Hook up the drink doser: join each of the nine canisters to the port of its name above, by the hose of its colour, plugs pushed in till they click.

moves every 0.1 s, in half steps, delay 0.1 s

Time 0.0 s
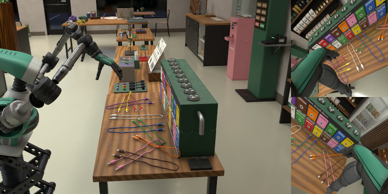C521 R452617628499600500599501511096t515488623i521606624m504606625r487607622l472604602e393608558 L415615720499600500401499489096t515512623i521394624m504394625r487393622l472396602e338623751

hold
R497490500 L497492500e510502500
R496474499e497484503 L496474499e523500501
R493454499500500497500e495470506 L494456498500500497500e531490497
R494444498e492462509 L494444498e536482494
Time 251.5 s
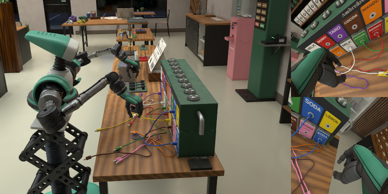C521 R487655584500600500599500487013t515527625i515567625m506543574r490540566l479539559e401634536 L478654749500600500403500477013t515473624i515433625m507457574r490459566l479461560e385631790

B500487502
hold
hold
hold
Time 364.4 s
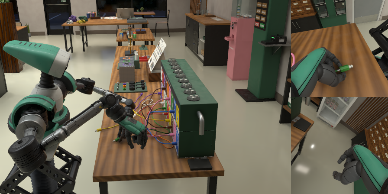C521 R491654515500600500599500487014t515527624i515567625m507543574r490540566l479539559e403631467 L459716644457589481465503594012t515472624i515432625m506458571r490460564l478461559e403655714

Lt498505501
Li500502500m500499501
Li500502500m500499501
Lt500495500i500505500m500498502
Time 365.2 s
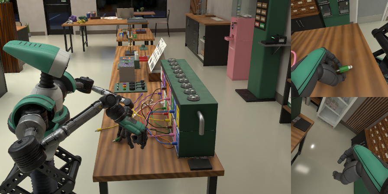C521 R490654516500600500599500487014t515527624i515567625m507543574r490540566l479539559e403631467 L459716644458589481465503593007t515469625i515438626m506457574r490460565l479461560e402655714

Lt500495500i501505500
Lt500499500i501502500
Lt501487496i502513496m500500499r500499499l500500499
Lt502475491i504524490m500500497r500500497l500500497
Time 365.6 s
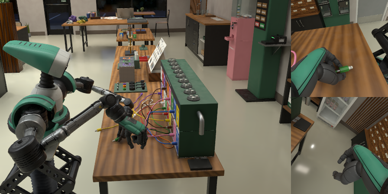C521 R491654516500600500599500487014t515527624i515567625m507543574r490540566l479539559e403631467 L459716644458589481465503593004t516467625i516441626m506456574r490460565l479461560e402655714

Lt503467485i505531484l501500497
Lt502475491i504523490m500500497r500500497
Lt501479492i503519492m500500497r500500497l501499497
Lt501485495i502514495m500500497
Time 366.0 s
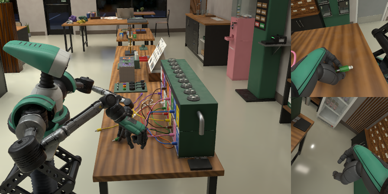C521 R491654515500600500599500487014t515527624i515567625m507543574r490540566l479539559e403631467 L459716644458589481465503593002t516466624i516442625m506456570r490460562l479461557e402655714

Lm500500497r500500497
Lm500500497r500500497l500500498
Lm500500497l500500498
hold
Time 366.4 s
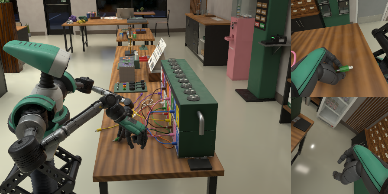C521 R491654515500600500599500487014t515527624i515567625m507543574r490540566l479539559e403631467 L459716644458589481465503593002t516466624i517442626m506456566r491460558l479460553e402655714

Lm500500497r500499498l500499498
hold
L500496500500498500500
L501474498500496500500m500499498r499498499l500499499
L503448497500490500500
L507428495500472503500
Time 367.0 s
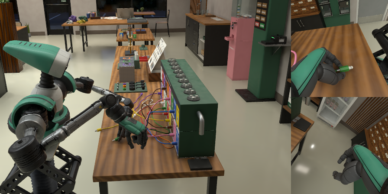C521 R491654516500600500599500487014t515527624i515567625m507543574r490540566l479539559e403631467 L459713644458589481463503593002t516466624i517442626m506455563r490458556l478459552e401653715

L511420493501452506500
L515420492499440507500
L518424491499436507500
L519430493498436509500
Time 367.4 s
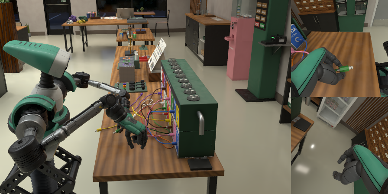C521 R490654516500600500599500487014t515527624i515567625m507543574r490540566l479539559e403631467 L462698642464587468435501576003t515466624i517442626m506455563r490458556l478458551e393644719

L522434495498436509500
L523442498496436507500r500499500
L524448499496436507500t502484495i502516494
L526454500495436509500t503485495i502515494
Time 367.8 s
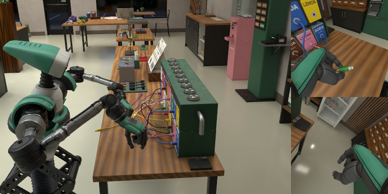C521 R491654515500600500599500487014t515527624i515567625m507543574r490540566l479539559e403631467 L467685640477586454408497540002t514466624i517442626m506455563r490457556l478458551e386636721

L527462502494436508500t504484495i502516494
L529470506494436508500t503489496i501509496
L529476509493436505500t501492497i500506498
L532482511493434505500t502491497i501508497
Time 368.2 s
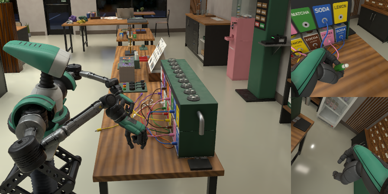C521 R491654515500600500599500487014t515527624i515567625m507543574r490540566l479539559e403631467 L473678641495583444400493497000t515459622i518449623m506455562r490457556l478458551e385635721

L534484515493434505500t502492498i501506498
L539484519492434504500t502489496i501510496
L540486520492436504500t503486494i502512494e545522493
L542486522490436502500t503484493i503515493
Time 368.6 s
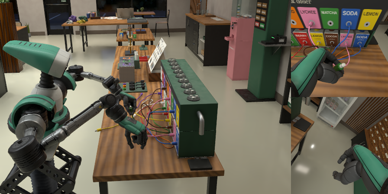C521 R490654515500600500599500487014t515527624i515567625m507543574r490540566l479539559e403631467 L481674644519580444412489454000t514458623i517448624m506455562r490457556l478458551e391639720

L543486523492436501500t504481491i504518491
L545488524492434501500t504478490i504522489
L546488526492434501500t505477489i505523488
L551490527493436499500t505477489
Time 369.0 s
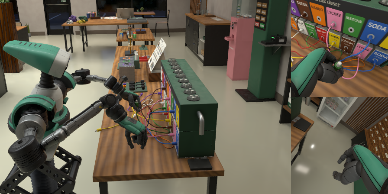C521 R490654516500600500599500487014t515527624i515567625m507543574r490540566l479539559e403631467 L491671649542578453440485421000t514458622i517449623m506455562r490457556l478458551e404645716

L554492526493436499500t501503502i499496502m500501512r500503510l501503508
L558492527493436499500t502500502i500499502
L562492525494436498500i500498502e582516446
L572494526495444496500i500502499
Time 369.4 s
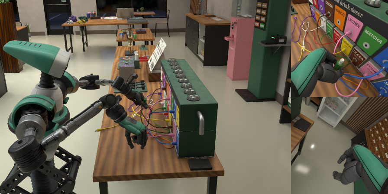C521 R491654516500600500599500487014t515527624i515567625m507543574r490540566l479539559e403631467 L503669656560575472480481404000t514460624i517447626m506456573r490460565l479461558e420650706

L580496522497454497500t502486494i502514493m500500498r500499499l500499499
L578500515498472499500t503475488i504525487m500500497r500500497l501500497
L570500506t504471485i506527485
L543498502m500500497r500500497l501500497
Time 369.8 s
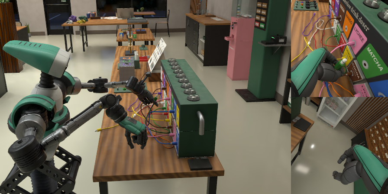C521 R491654515500600500599500487014t515527624i515567625m507543574r490540566l479539559e403631467 L519669660566574488506479402000t514457623i517449624m506456572r490460564l479461557e432651696

Lt505474487m500500497r500500497
Lt506474487m500500497l500500498
Lm500500497r500500497l500500498
Lt507474487m500500497l500500498
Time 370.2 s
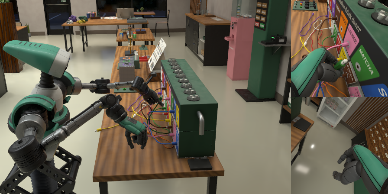C521 R490654516500600500599500487014t515527624i515567625m507543574r490540566l479539559e403631467 L522669660567574488506479402000t512457623i517449624m506456569r490460561l479461555e432651695

L487500500m500500497r500499497l500499498
L462500499m500500497l500499498e482498522
L435500493500510500500m500500497r500499498e465498536
L419502485502526501500r500499498l500499499e449498549
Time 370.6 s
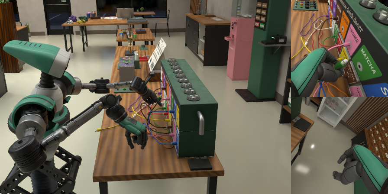C521 R491654515500600500599500487014t515527624i515567625m507543574r490540566l479539559e403631467 L518669660567573488505479402000t513457623i517449624m506456565r490459558l479460552e429651699

L420502478505542504500i505525486m500499498l500499499e436494556
L425506474506556505500r499499499e427488557
L435508472507562504500r499498499l500499499e421480554
L441512471507564504500
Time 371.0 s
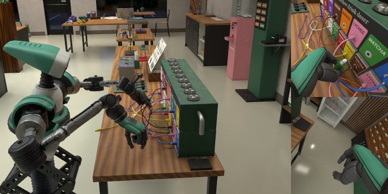C521 R491654515500600500599500487014t515527624i515567625m507543574r490540566l479539559e403631467 L502669655559575471476482405000t513457623i517449624m506455563r490458556l478459551e415649710

L446510471507566504500
L448512472507566504500
L451512475507566501500t506474487i505526486
L454512474507566501500
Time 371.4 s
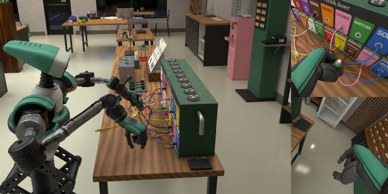C521 R491654515500600500599500487014t515527624i515567625m507543574r490540566l479539559e403631467 L489672648537579451433486427000t513457623i517449624m506455563r490457556l478458551e400643718

L457512477508564499500
L458512478507564498500i505526485
L461512481505564497500
L464512483505564497500
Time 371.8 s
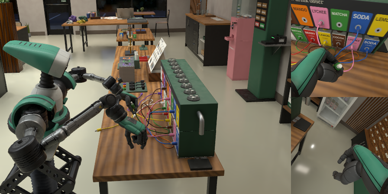C521 R491654515500600500599500487014t515527624i515567625m507543574r490540566l479539559e403631467 L480675643517581444410490458000t512457623i517450624m506455563r490457556l478458551e388637721

L467514486507564495500
L468518489507566495500
L468522492507566495500t505480491i503519490
L471528494505564494500t504486495i502513494
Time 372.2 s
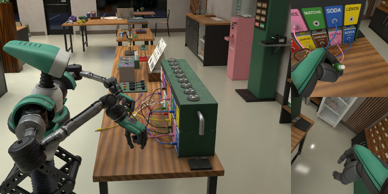C521 R491654515500600500599500487014t515527624i515567625m507543574r490540566l479539559e403631467 L472679640491584446400493506000t512457623i517450624m506455563r490457556l478458551e385635721

L473536495504564493500
L473544498504564493500t504485494i502514493
L473550501504566493500t504487495i502512495
L476556504504566493500t504485494i503514494
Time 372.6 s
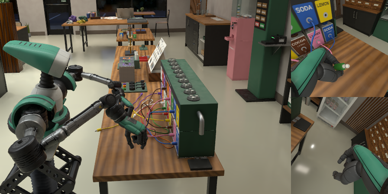C521 R491654515500600500599500487014t515527624i515567625m507543574r490540566l479539559e403631467 L466686640475585454410497543000t513458624i517449624m506455563r490457556l478458551e388639721

L479564506502566491500t504488496i502511496
L479570506500564490500t503487495i501513494e541538488
L481574507499564492500t503484494i498515493
L485576508499562492500t504481492i502519491
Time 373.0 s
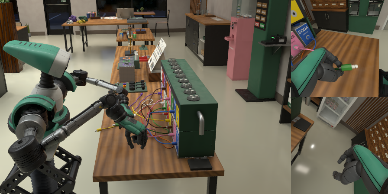C521 R491654516500600500599500487014t515527624i515567625m507543574r490540566l479539559e403631467 L461701642461588471442501582000t512457623i517449625m506455563r490457556l478458551e396647718

L483576504499550494500t506478490i505522489
L479574501501530496500t506475488i505524487
L479556501501514498500t507472486i505526485
L487528500t507480491i504519490
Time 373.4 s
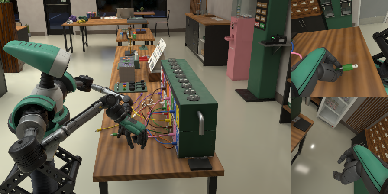C521 R491654515500600500599500487014t515527624i515567625m507543574r490540566l479539559e403631467 L457715643458588481464503593000t510456623i517451624m506455563r490457556l478458550e401654715

Lt507488496i502511495
L498504499i502512495
Lt507485494i503515493
Lt507482493i503519491
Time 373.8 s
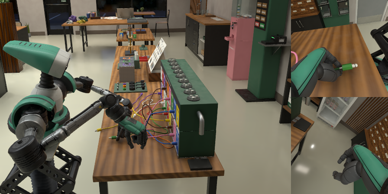C521 R491654515500600500599500487014t515527624i515567625m507543574r490540566l479539559e403631467 L457716643458589481465503593000t511456623i518450625m506455563r490457556l478458550e401654715

Lt507481492i503520490
Lt507489495i503513494m500500502r500501502l500501501
L502502501500500500500t506505500i500496499m500501507r500501504l501502505
Lt505518502i498483501r501503507l500501506
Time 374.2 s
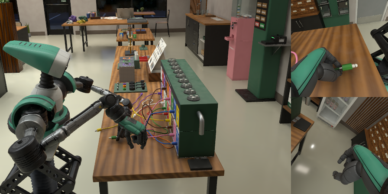C521 R490654516500600500599500487014t515527624i515567625m507543574r490540566l479539559e403631467 L457716643458589481465503593000t511455622i520451624m506455563r490457556l478459551e401654715

Lt504521502i495481501m500502508r500501505l501502508
Li497485501m500500506
Lt500513501m500501504r500500502l501501505
Lt499509501m500500502r500500502l500500502
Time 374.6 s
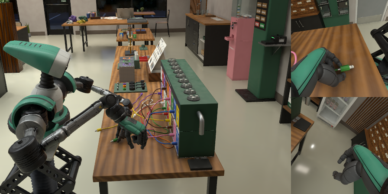C521 R490654515500600500599500487014t515527624i515567625m507543574r490540566l479539559e403631467 L457716643458589481465503594014t516473624i516432625m507457573r490459563l479461559e401654715

Lr500500502l501500500
L500500500r500500502l500500499
Lt498504500
hold
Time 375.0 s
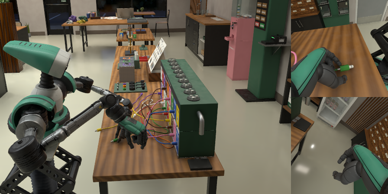C521 R491654515500600500599500487014t515527624i515567625m507543574r490540566l479539559e403631467 L457716643458589481465503594019t516478624i515431625m507457574r490459565l479461560e401654715

Lt498502500
hold
L498500499t499496500i500502500
L494498495t499494499i500506499
L492496494t500485497i501514497m500500497r500500497l501499498
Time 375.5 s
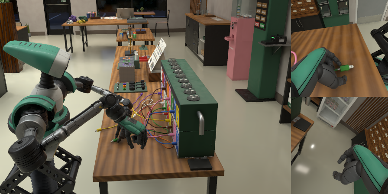C521 R491654515500600500599500487014t515527624i515567625m507543574r490540566l479539559e403631467 L457716643458589481465503594019t515478624i515432625m507457574r490459565l478461560e401654715

Lt502476493i503523492
Lt503472490i505526489m500500497r500500497l501499497
Li504523490m500500497r500500497
Lt502477491m500500497l500500498
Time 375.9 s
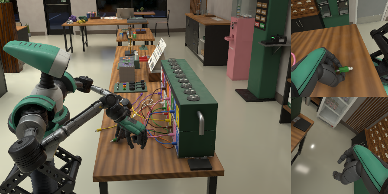C521 R491654515500600500599500487014t515527624i515567625m507543574r490540566l479539559e403631467 L456716642458589481465503594003t516467622i516441623m507457571r490459563l479460557e401654715

Lt502476491i504523490m500500497r500500497l500500498
Lt503475490i503524489m500500497r500500497l500500498
L498500499i502524489m500500497l500499498
Lt503474489i502525488m500500497r500499497l500499498
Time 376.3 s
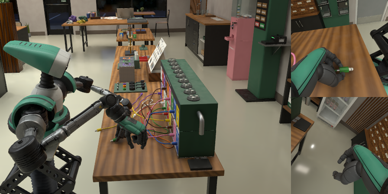C521 R491654516500600500599500487014t515527624i515567625m507543574r490540566l479539559e403631467 L456716642458589481465503593003t515467623i518442624m507457567r490459559l479460554e401654715

hold
Lt503473489i505526488m500499498l500499498
hold
Lm500499498r499499499l500499498
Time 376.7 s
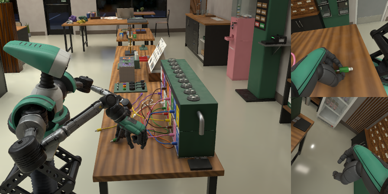C521 R491654516500600500599500487014t515527624i515567625m507543574r490540566l479539559e403631467 L456716642458589481465503594003t515467623i516441624m507456564r490458557l478458552e401654715

hold
hold
L498478493
L498458480500496500500
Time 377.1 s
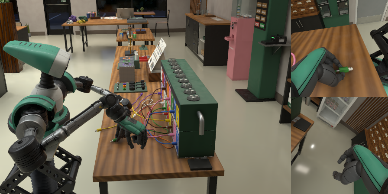C521 R491654516500600500599500487014t515527624i515567625m507543574r490540566l479539559e403631467 L456714642458589481465503593003t515467623i516441624m507456563r490458556l478458551e401654715

L500454459500476503500
L503464440501456506500
L505470437499444507500
L512470445499440507500
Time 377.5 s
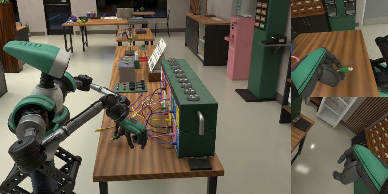C521 R491654515500600500599500487014t515527624i515567625m507543574r490540566l479539559e403631467 L457707632461588472443501582003t514467623i516441624m507456563r490458556l478458551e398651717

L519468458499438507500
L523464472499438507500
L526460485496438507500
L529456496496438507500
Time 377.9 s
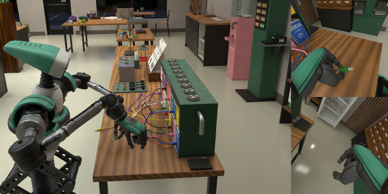C521 R491654516500600500599500487014t515527624i515567625m507543574r490540566l479539559e403631467 L461700625472586457414498551003t514467623i516441624m507456563r490458556l478458551e396647718

L532456506496438507500
L534454512495438506500
L537456518495438506500
L539456525495438506500
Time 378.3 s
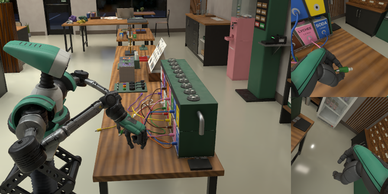C521 R491654515500600500599500487014t515527624i515567625m507543574r490540566l479539559e403631467 L469691626489584446401494511003t514467623i516441624m507456563r490458556l478458551e393644719

L539456528493438505500e506490499
L540458530493438505500e511492499
L540462533492438504500
L542466534492438504500
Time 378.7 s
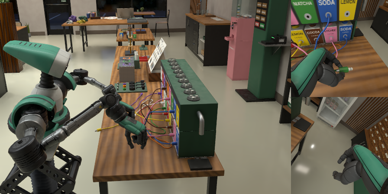C521 R491654516500600500599500487014t515527624i515567625m507543574r490540566l479539559e403631467 L477683631508581442404491474003t514467623i516441624m507456563r490458556l478458551e395643719

L542470537492438504500
L542472537492440504500
L542476540493440502500
L541480542493438499500
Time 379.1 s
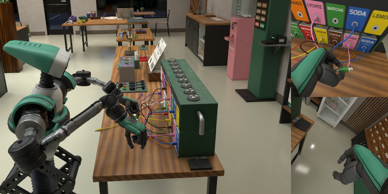C521 R491654515500600500599500487014t515527624i515567625m507543574r490540566l479539559e403631467 L488676640533578447427486433003t514467623i516441624m507456563r490458556l478458551e402646716

L542482540493438499500
L544482541493438499500
L545480543493440499500e560512469
L548482542494440498500
